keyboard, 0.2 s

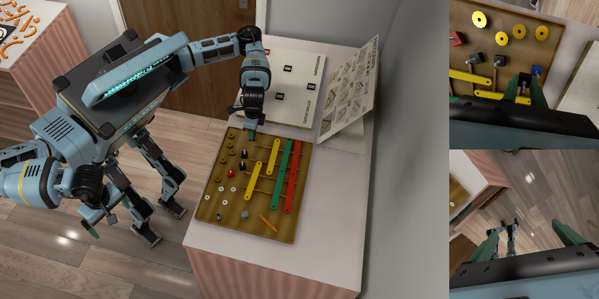R -374 1003 493, 0 100 0, -62 0 -78, 110. L 63 1162 931, -1 100 -1, 30 1 95, 24. Base. Camera 1239, -3 80 59, 100 4 0

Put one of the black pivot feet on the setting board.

L> d18 r22 w33 x6
